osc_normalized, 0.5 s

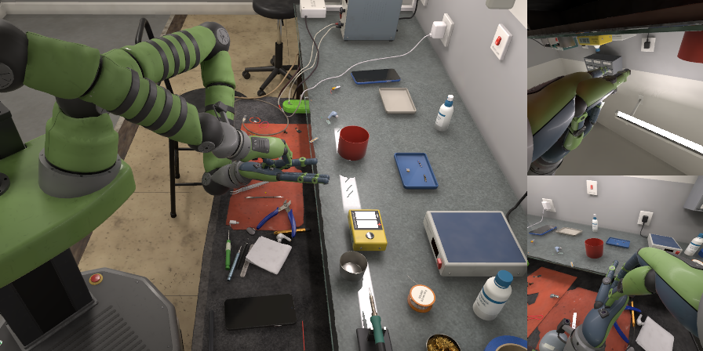R 334 516 161, -21 40 -89, 72 68 14, 8, tips 16 24 147, 15 59 144, 6 35 86. L 346 563 232, 18 46 87, -98 3 19, 55, tips 78 -103 100, 37 -166 108, 6 -179 113. Camera 909 -84 895, -52 52 -68, 71 71 0

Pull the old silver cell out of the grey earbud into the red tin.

[-0.007, 0.009, 0.010, -0.105, 0.152, 0.068, 0.85, 0.000, -0.001, 0.006, 0.000, 0.000, 0.000, 0.006, -0.006, 0.007, 0.000, 0.000, 0.000, 0.000, 0.000, 0.000, 0.08, 0.000, 0.000, 0.000, 0.000, 0.000, 0.000, 0.000, 0.000, 0.000]
